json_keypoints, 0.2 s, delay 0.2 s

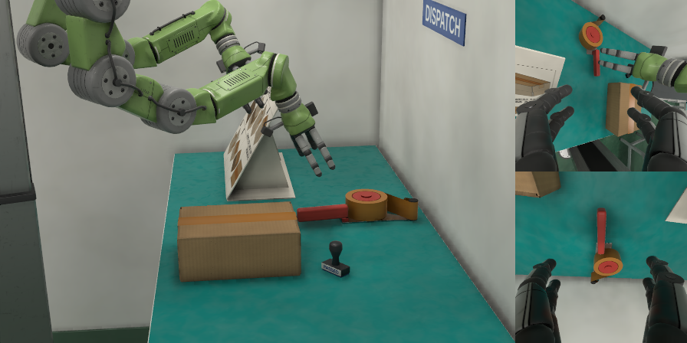R 610 -26 180, 42 -2 -91, 12 99 3, 126, tips 18 -74 146, 18 74 147, -18 74 147, -18 -74 147. L 519 153 299, 25 -57 -78, -19 -82 54, 85, tips 19 51 147, 18 -50 147, -18 -51 147, -18 50 147. Base. Camera -103 -1681 765, 30 90 -32, 94 -33 -2
{"right": {"points": [559.8, -23.5, 289.4, 601.3, -98.5, 178.0, 619.0, 46.5, 182.9], "thumb": [18.0, -73.7, 146.4], "index": [18.4, 74.3, 146.7], "middle": [-18.4, 74.4, 146.7], "ring": [-18.4, -74.3, 146.9]}, "left": {"points": [489.2, 222.3, 392.5, 509.1, 110.3, 327.5, 528.8, 196.5, 270.3], "thumb": [18.6, 50.9, 146.8], "index": [18.4, -50.4, 146.9], "middle": [-18.4, -50.6, 146.7], "ring": [-18.4, 50.5, 146.8]}, "base": [0.0, 0.0, 0.000]}

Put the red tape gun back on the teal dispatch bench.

{"done": true}
